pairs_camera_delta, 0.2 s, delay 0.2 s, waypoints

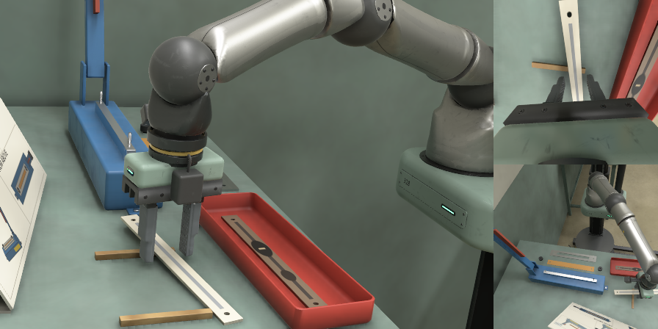R -98 102 960, -12 93 35, 85 -9 52, 43. Camera 422, 9 -95 -31

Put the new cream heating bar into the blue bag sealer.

position x=-1 y=+0 z=+0 rotation rx=-0.5 ry=+0.0 rz=-0.2 grip=-42
